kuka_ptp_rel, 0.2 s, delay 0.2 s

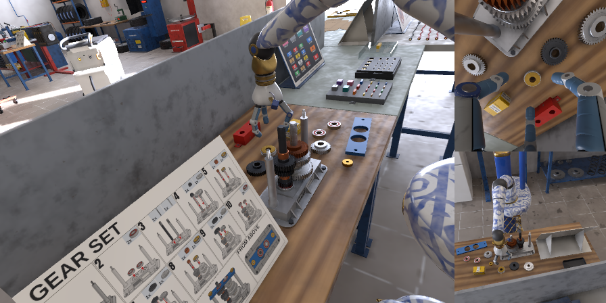R joints 15 52 2 71 -2 56 -25, 624 -139 123, 1 -1 -100, 98 22 0, 81, tips 0 -48 147, 41 24 147, -42 25 147. Torso joints 584. Base. Camera 231 540 555, 55 -63 -54, -81 -56 -17

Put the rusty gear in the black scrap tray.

PTP_REL {A1 1.64, A2 -8.06, A3 4.45, A4 8.00, A5 -2.19, A6 0.78, A7 -13.31}
GRIP(85.0)
